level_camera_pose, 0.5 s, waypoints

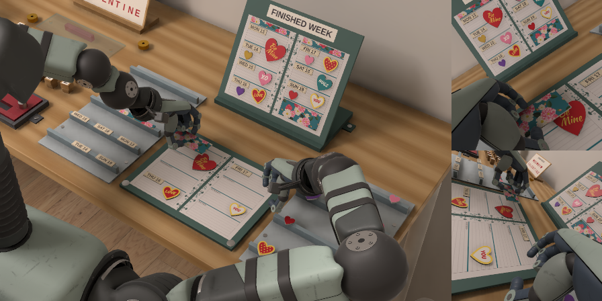R 76 979 875, -38 92 -2, -19 -5 98, 21, tips 13 16 90, 13 63 92, 6 36 62, -8 34 55. L -75 977 1024, 31 93 -21, -58 1 -81, 19, tips 13 -16 91, 14 -59 92, 5 -36 57, -8 -35 51. Base. Camera 1011, 0 70 71, 100 0 0
R519745469462592498481495598021t500500500i500500500m500500500r500500500 L481744506531593479442501419019t500500500i500500500m500500500r500500500 B500500500

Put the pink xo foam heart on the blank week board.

R552745459462592497489499599022t500500499m500500499r500500499 L490745476530593479441501419016t500499499i500503499r500501500
